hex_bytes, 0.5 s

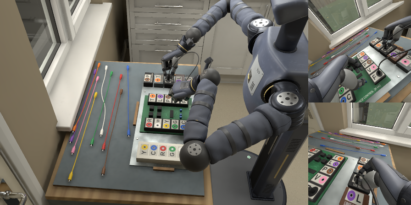R 75 907 1073, -3 86 -51, -100 1 8, 0, tips 14 37 125, 16 57 126, 6 45 63, -11 43 56, -22 42 51. L 122 869 887, 7 97 25, 97 0 -26, 22, tips 15 -28 125, 24 -66 125, 6 -66 125, -10 -40 66, -21 -40 59. Base. Camera 977, 0 71 70, 100 -1 0

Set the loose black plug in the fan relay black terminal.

81B8117E6800800800E597E266C8717B599987F8017F185380D7E986980D7E1862800800800800800800C27800800800800800800800800800800800800800800800800800800
